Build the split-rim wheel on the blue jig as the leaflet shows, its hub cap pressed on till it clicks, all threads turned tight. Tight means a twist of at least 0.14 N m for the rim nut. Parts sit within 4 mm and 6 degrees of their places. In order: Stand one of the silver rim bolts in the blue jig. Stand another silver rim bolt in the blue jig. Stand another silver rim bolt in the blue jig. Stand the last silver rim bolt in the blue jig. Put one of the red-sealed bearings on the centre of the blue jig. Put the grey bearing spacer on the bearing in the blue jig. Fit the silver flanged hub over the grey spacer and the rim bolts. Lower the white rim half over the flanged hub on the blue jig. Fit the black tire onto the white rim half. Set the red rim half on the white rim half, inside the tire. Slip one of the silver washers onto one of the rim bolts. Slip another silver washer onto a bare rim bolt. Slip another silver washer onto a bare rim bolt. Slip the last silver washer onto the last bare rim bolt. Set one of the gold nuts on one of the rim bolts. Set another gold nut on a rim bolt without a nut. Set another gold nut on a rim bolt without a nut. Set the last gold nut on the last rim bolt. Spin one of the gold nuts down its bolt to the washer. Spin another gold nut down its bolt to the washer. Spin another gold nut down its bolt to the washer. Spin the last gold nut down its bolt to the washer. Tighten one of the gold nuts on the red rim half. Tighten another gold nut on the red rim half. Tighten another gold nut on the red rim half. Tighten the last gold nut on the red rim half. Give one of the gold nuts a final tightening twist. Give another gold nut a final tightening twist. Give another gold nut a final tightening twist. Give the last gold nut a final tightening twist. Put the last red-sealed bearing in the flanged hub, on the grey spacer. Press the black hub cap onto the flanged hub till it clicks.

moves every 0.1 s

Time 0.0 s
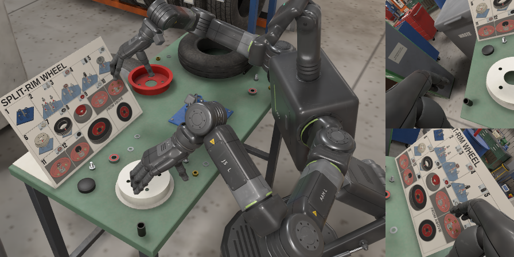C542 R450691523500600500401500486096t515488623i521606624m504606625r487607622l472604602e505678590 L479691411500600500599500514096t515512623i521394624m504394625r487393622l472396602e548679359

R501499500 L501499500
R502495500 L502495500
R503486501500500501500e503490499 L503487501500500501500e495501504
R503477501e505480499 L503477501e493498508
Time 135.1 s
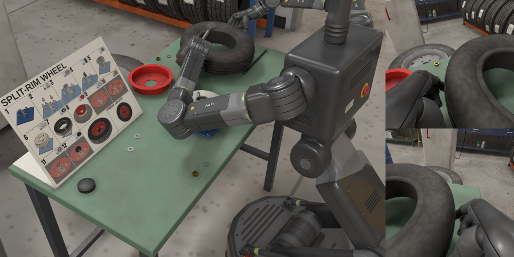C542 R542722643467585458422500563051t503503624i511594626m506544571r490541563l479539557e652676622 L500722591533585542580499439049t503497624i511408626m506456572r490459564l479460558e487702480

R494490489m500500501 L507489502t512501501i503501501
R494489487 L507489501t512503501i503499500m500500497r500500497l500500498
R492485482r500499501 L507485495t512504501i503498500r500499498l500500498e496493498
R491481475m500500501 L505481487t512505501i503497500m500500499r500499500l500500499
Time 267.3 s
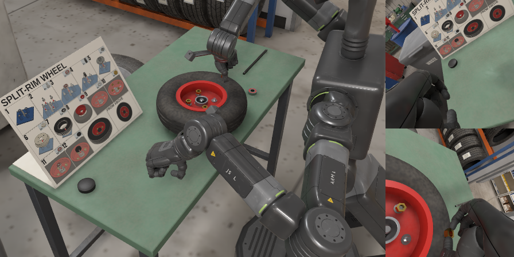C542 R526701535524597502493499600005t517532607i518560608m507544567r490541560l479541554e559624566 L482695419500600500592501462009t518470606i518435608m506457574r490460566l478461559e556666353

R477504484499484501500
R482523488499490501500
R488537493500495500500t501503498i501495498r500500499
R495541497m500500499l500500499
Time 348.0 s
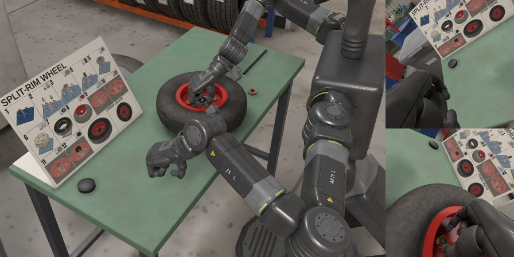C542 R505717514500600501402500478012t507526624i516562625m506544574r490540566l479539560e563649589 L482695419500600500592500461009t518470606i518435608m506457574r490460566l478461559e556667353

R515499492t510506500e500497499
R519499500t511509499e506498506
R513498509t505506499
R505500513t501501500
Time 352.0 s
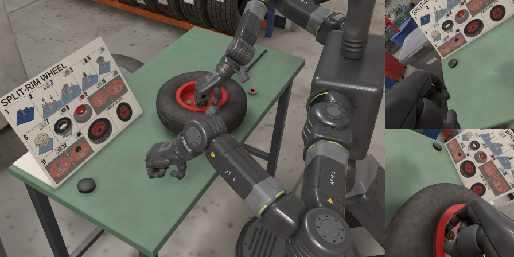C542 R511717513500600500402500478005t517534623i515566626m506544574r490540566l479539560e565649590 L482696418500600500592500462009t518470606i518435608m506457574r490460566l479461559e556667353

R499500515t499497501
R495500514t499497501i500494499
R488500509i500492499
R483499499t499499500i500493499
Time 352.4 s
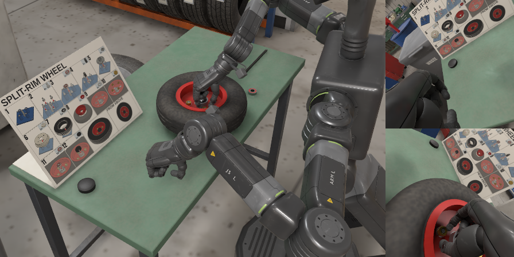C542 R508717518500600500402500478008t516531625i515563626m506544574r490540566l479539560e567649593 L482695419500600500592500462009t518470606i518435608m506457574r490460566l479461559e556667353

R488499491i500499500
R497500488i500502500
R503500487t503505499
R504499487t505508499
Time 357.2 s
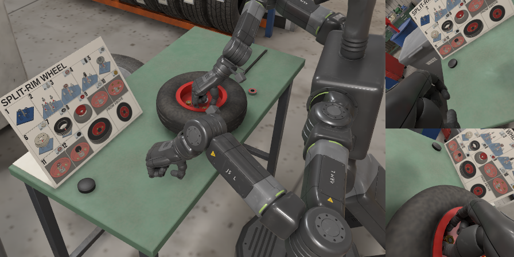C542 R508717512500600500402500478010t515528625i515563625m506544574r490540566l479539560e563649589 L482695419500600500592500462009t518470606i518435608m506457574r490460566l478461559e556667353

R509499512t500501500
R502499514
R498500515t498496501i500496500
R492500512i500493499
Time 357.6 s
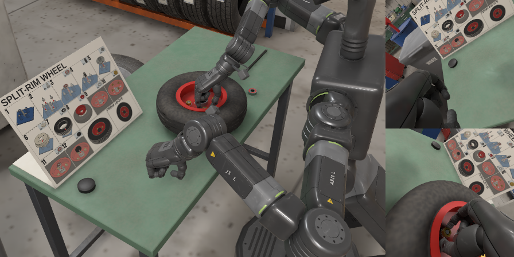C542 R510717516500600500403500478010t516532624i515569626m506544574r490540566l479539560e567649592 L482696418500600500592500462009t518470606i518435608m506457574r490460566l478461559e556667353

R484500504t499499500i500491498e495496494
R484499495i500496499e490496489
R492499489i500501500
R503499491
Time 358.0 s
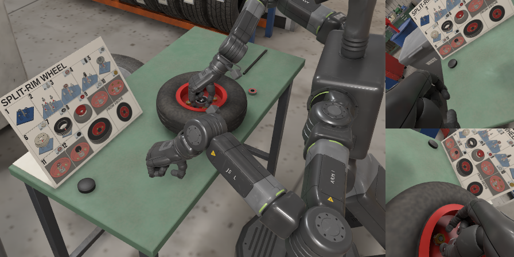C542 R505717516500600500402501478012t511526625i515562625m506544574r490540566l479539560e564648590 L482696419500600500592500461009t518470606i518435608m506457574r490460566l478461559e556666353

R510498496
R510499499t507507499
Rt505507499
hold
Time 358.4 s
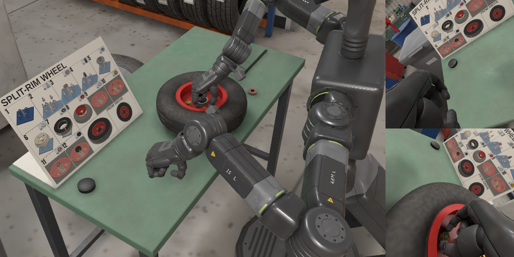C542 R508717515500600500402500478008t515530624i515563625m506544574r490540566l479539560e565648590 L482695419500600500592500462009t518470606i518435608m506457574r490460566l478461559e556666353

hold
R501499501
R500496503
R498485510
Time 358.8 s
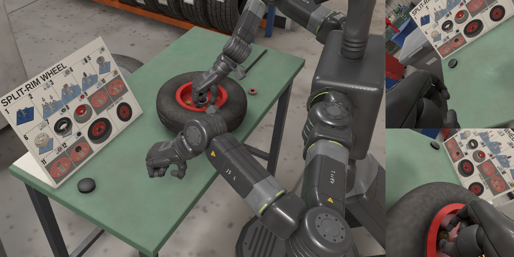C542 R508716515500600500402500478007t517532624i515563625m506544574r490540566l479539560e565648590 L482695419500600500592500462009t518470606i518435608m506457574r490460566l478461559e556666353

R496476521t501503499
R493480537t499499500
R491491548t498497500
R491502545t498497501
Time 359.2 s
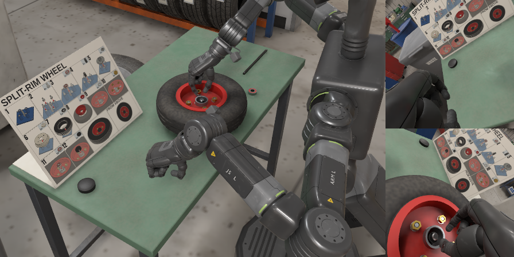C542 R505710531500600500402500478007t516532624i515563625m506544574r490540566l479539560e574645598 L482695419500600500592501462009t518470606i518435608m506457574r490460566l478461559e556666353

R493507533
R496506517
R499502506
R501500501
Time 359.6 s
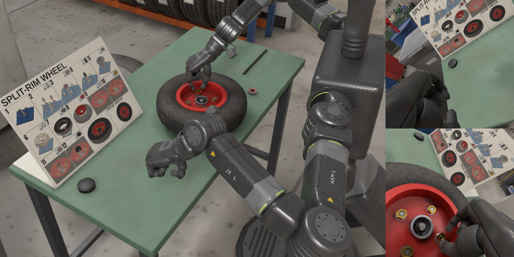C542 R503712537500600500402500478008t515530625i515563625m506544574r490540566l479539560e578648601 L482695419500600500592500462009t518470606i518435608m506457574r490460566l478461559e556666353

hold
hold
R501502501
R501506501
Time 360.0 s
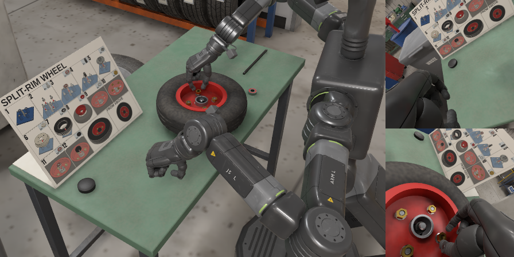C542 R503713537500600500402500478008t515530625i515563625m506544574r490540566l479539560e578648601 L482695419500600500592500462009t518470606i518435608m506457574r490460566l478461559e556666353

R501510500500501500500
R501511500
R501508501
hold
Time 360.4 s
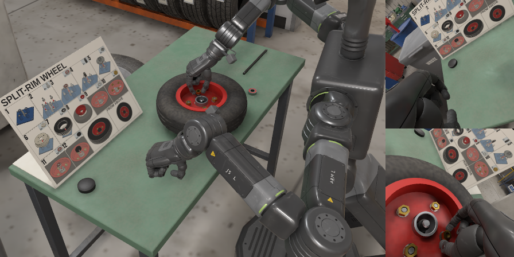C542 R503717537500600500402500479008t515530625i515563625m506544574r490540566l479539560e577650601 L482695419500600500592500462009t518470606i518435608m506457574r490460566l478461559e556666353

hold
R502499500
R507499496
R512499494
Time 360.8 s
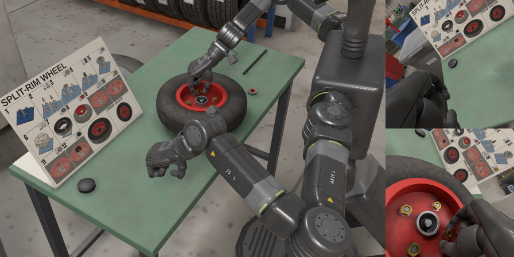C542 R505717536500600500402500479009t515530625i515566626m506544574r490540566l479539560e577650601 L482695419500600500592500462009t518470606i518435608m506457574r490460566l478461559e556666353

R510499500e504497502
R504499508e506497503
R500499514500500500500i501493499e506499503
R496500515i501490499
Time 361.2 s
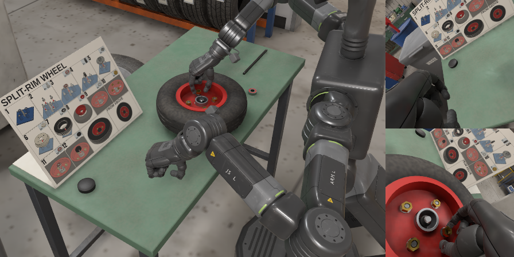C542 R505716538500600500402500479011t515530625i515570626m506544574r490540566l479539560e580649603 L482695418500600500592501462009t518470606i518435608m506457574r490460566l478461559e556666353

R489501508i501489498
R483500500i500490498
R487500493
R496500489i499502501
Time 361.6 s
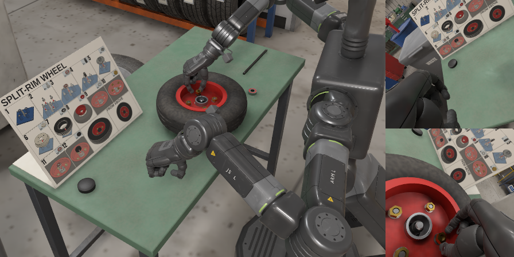C542 R500717538500600500402500479009t512527625i516558625m506544574r490540566l479539560e577650601 L482695419500600500592500461009t518470606i518435608m506457574r490460566l478461559e556666353

R503499487i499504501
R507499487t504505499i499504500
R513499492t507507499
R518499500t507508498
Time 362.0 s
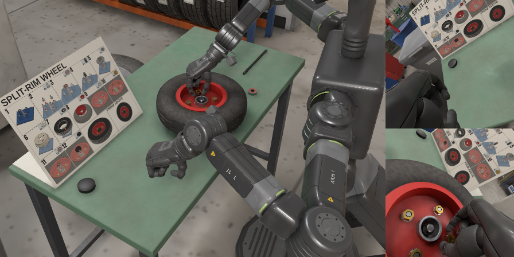C542 R504717534500600500402500479008t515530624i515562625m506544574r490540566l479539560e575650600 L482696419500600500592500462009t518470606i518435608m506457574r490460566l478461559e556666353

R514499509t503504499
R505499514t499500500
R499500516t498498501
R495500517
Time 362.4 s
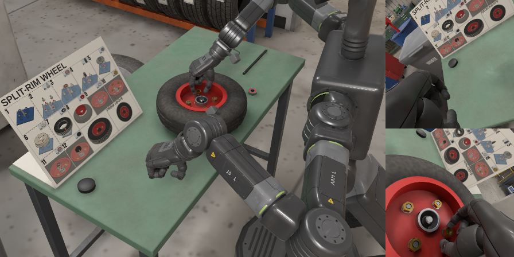C542 R505717538500600500402500478010t515531624i515569626m506544574r490540566l479539560e579650603 L482696418500600500592500462009t518470606i518435608m506457574r490460566l478461559e556666353

R488500510i500492499
R483500500i501492499
R487500492i500497500
R496499488i500501500e490495492
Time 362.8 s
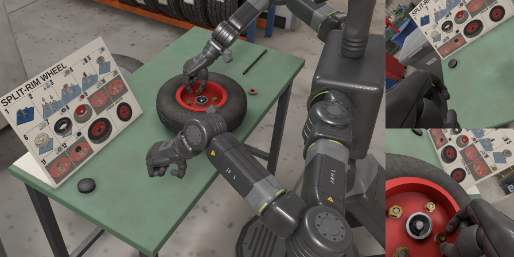C542 R500717538500600500402500479010t512527625i515562625m506544574r490540566l479539560e577650601 L482695419500600500592500461009t518470606i518435608m506457574r490460566l478461559e556666353

R503499487
R507499487t505505499
R513499492t508507499
R518499500t507508498
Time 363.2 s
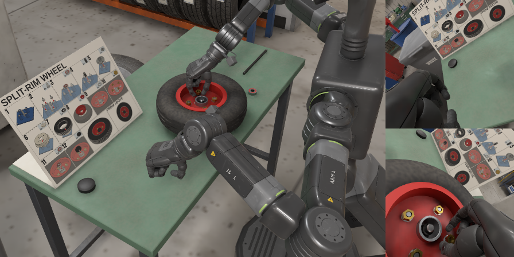C542 R504717534500600500402500479008t516530624i515563625m506544574r490540566l479539560e575649600 L482695419500600500592500462009t518470606i518435608m506457574r490460566l478461559e556667353

R514499509t502504499
R506500514t499500500
R499500516t498498501
R495501517i499496499
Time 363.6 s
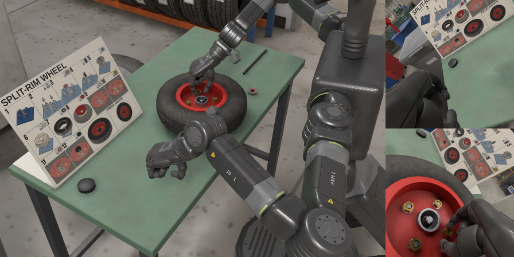C542 R506716537499600500402499478010t516531624i516569626m506544574r490540566l479539560e579650603 L482696418500600500592500462009t518470606i518435608m506457574r490460566l478461559e556667353

R488501510i499492499
R483500500i500492499
R487499492i500496499
R496499489i500501500
